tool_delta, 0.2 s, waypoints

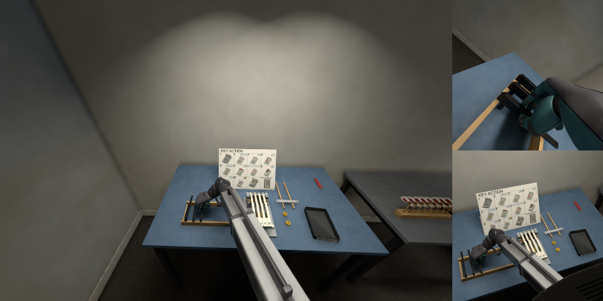R -142 804 560, -6 100 0, -100 -6 -3, 14, tips 15 35 121, 23 64 123, 7 63 123, -7 28 67, -19 29 63. Base. Camera 872, 0 56 83, 100 0 0

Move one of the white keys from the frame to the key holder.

R500500500500500500504t500497500i500500500m500501499r499501506l501502505 B500500500
